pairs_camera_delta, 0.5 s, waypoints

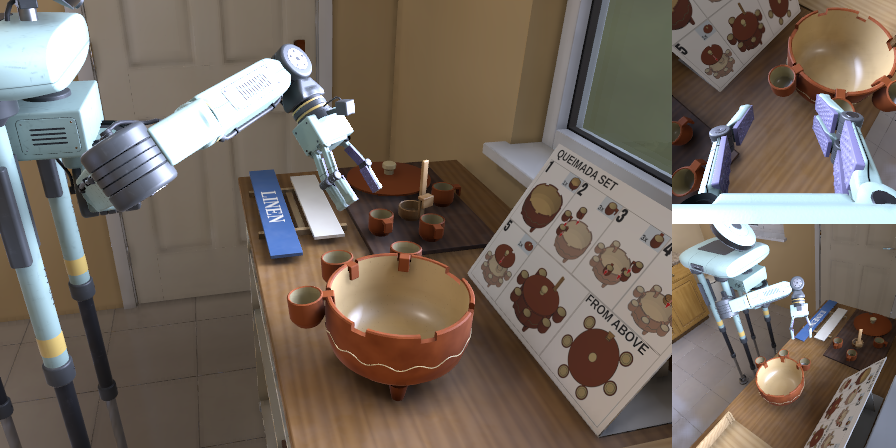R 40 -58 1006, 52 85 -5, -64 35 -68, 70. Base. Camera 629, 1 -88 -47

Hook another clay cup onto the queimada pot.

position x=+93 y=-106 z=+137 rotation rx=-0.8 ry=-11.3 rz=-7.4 | base forward=+0 left=+0 turn_left=+0.0
